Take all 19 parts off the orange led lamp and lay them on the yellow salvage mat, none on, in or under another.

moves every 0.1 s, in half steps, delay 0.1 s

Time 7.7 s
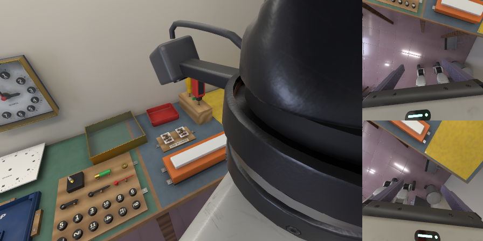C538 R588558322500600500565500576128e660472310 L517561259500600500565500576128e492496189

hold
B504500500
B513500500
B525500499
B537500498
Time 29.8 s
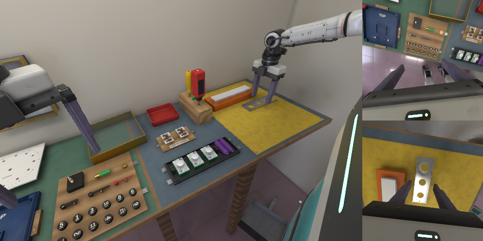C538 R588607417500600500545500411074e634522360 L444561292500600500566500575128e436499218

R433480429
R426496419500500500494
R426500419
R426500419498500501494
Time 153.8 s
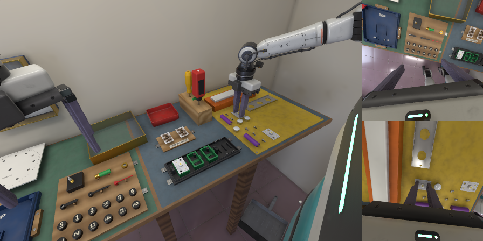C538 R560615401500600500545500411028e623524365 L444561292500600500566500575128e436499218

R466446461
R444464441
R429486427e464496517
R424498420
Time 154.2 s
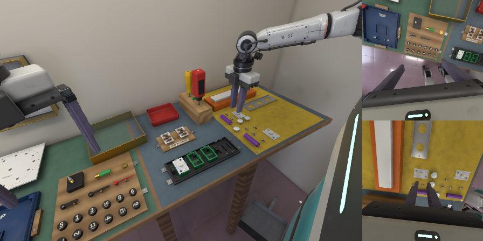C538 R549606388500600500545500411028e620523367 L445561292500600500566500575128e436499218

R424500420
R426502419
R426500419
R423500419
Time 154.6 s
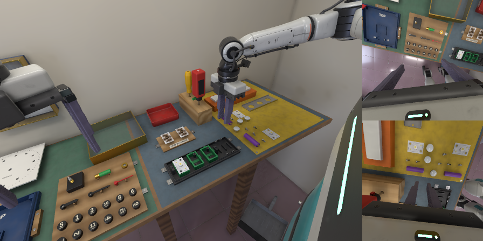C538 R532605371500600500545500411028e606525371 L445561292500600500566500575128e436499218

R423500419
R424500420e412504506
R424500420e407502500
R424500420e406506493
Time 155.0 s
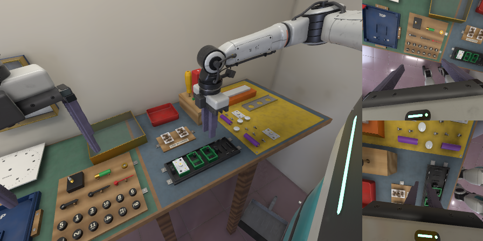C538 R517605355500600500545500411028e586526373 L444561292500600500566500575128e436499218

R426500419e405506487
R427500423
R431498430
R449498446
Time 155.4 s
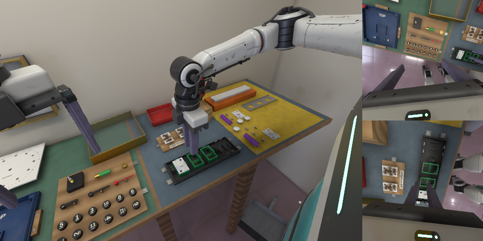C538 R501605338500600500545500411028e566527369 L444561292500600500566500575128e436499218

R471500466
R487500484
hold
hold
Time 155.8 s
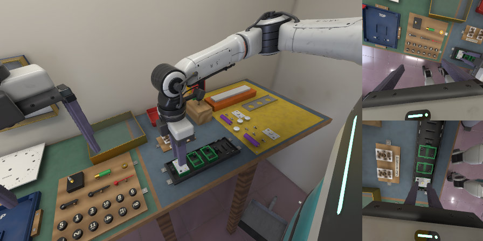C538 R495605331500600500545500411028e561528366 L445561292500600500566500575128e436499218

hold
R501514502
R501528502
R500534500
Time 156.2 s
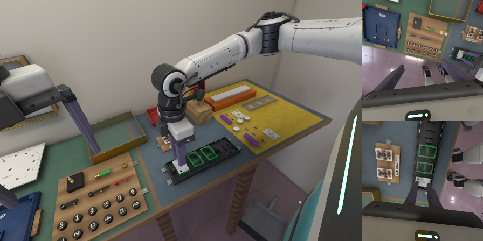C538 R495607331500600500545500411028e561529366 L444561292500600500566500575128e436499218

R498530501
R500518500
hold
hold
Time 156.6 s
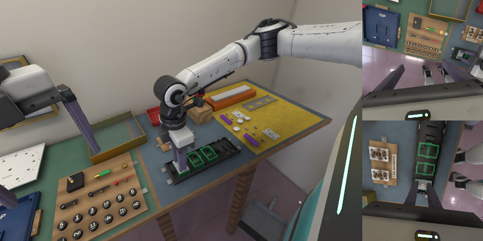C538 R495613331500600500545500411028e561532366 L444561292500600500566500575128e436499218

R500500500500500500472
hold
hold
hold
hold
